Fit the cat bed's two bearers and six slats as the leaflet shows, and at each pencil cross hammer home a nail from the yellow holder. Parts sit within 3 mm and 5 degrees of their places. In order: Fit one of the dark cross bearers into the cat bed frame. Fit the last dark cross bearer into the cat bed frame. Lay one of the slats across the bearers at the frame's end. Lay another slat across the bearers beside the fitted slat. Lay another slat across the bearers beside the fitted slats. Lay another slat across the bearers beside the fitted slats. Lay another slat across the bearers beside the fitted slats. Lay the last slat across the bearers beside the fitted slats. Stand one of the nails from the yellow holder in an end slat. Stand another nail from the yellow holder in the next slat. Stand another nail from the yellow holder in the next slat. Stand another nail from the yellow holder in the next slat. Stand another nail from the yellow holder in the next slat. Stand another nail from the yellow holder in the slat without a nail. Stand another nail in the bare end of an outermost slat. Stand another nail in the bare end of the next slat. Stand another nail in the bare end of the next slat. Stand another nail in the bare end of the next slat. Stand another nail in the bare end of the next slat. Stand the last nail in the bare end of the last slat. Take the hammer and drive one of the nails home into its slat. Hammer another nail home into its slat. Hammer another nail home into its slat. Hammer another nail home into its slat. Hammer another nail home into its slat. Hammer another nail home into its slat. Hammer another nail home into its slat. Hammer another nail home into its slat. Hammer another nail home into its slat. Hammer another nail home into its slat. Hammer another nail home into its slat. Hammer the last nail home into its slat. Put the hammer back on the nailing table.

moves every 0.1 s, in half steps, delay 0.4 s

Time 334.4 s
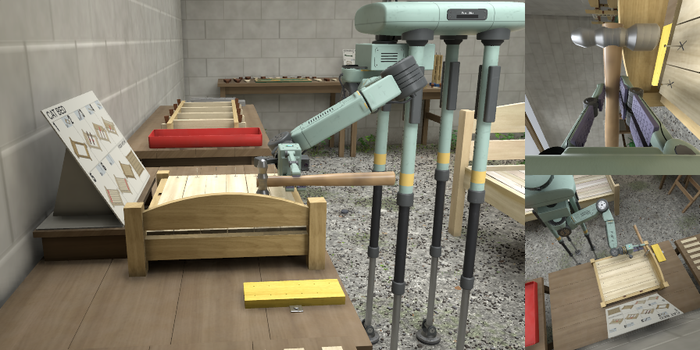C515 R521578519506507400499600507022e596528584

R470376471494500540500
R491446491500498514500
R535630534506500460500
R511560510500502486500e503526494
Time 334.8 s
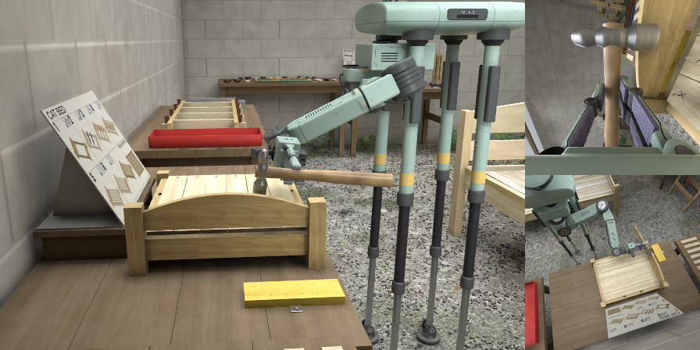C515 R522579517510507401494600506022e594531583

R469376469493500541500e517472509
R493446491500498514500
R535626534504500460500
R512566512501502484500
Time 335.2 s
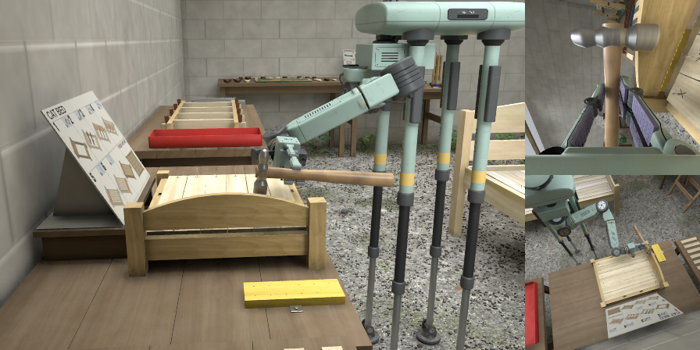C515 R522579517511507401495600507022e593531583

R467368468493500541500
R493448491502498512500
R535632534507500459500
R511564510501502484500
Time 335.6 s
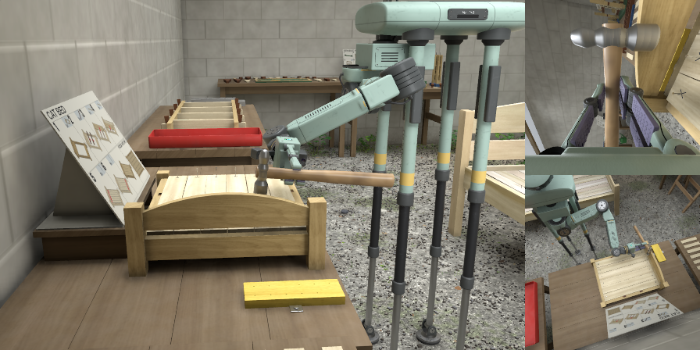C515 R522580518511507401495600507022e594532583

R468376471494500540500
R493448493502500514500
R535632534506502460500
R513566510501502484500e501526494
